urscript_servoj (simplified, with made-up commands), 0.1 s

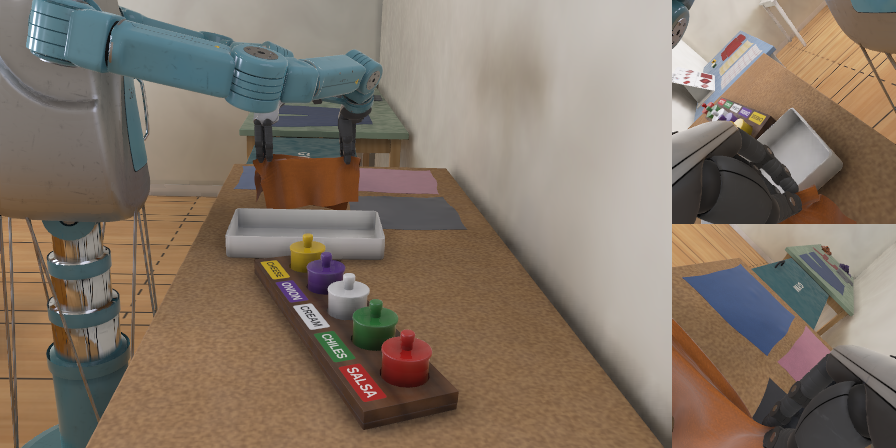R joints 81 13 -77 58 96 -61 -41, 573 -4 141, 0 0 -100, 20 98 0, 0, tips 14 40 123, 21 49 125, 4 55 123. L joints 78 33 -82 104 98 -61 -37, 396 33 142, -1 0 -100, 20 98 0, 0, tips 17 -49 122, 21 -63 124, 3 -50 125. Torso joints 359. Base. Camera 228 -1358 458, 22 92 -32, 97 -22 3
right: servoj([1.4102, 0.2235, -1.3402, 1.0062, 1.6830, -1.0667, -0.7179])
right: rq_move(255)
right: set_thumb([0.014, 0.040, 0.123])
right: set_index([0.021, 0.049, 0.125])
right: set_middle([0.004, 0.055, 0.123])
left: servoj([1.3675, 0.5832, -1.4353, 1.8194, 1.7025, -1.0681, -0.6446])
left: rq_move(255)
left: set_thumb([0.017, -0.049, 0.122])
left: set_index([0.021, -0.063, 0.124])
left: set_middle([0.003, -0.050, 0.125])
set_torso([0.359])
set_base([0.000, 0.000, 0.0000])

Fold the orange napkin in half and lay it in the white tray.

right: servoj([1.4120, 0.2268, -1.3346, 0.9977, 1.6867, -1.0746, -0.7299])
right: set_thumb([0.018, 0.062, 0.114])
right: set_index([0.019, 0.030, 0.116])
right: set_middle([0.004, 0.053, 0.122])
left: servoj([1.3704, 0.5705, -1.4338, 1.8105, 1.7005, -1.0683, -0.6398])
left: set_thumb([0.018, -0.066, 0.113])
left: set_index([0.020, -0.052, 0.120])
left: set_middle([0.005, -0.042, 0.121])
set_base([0.000, 0.000, -0.0005])
